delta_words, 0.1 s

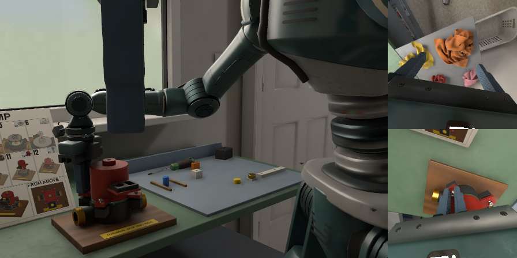R -273 302 905, 0 100 0, 36 0 93, 10. L -46 28 277, 0 100 0, 12 0 -99, 110. Base. Camera 393, 0 17 99, 100 0 0

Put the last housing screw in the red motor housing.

R open 10 L right 0 B500500500
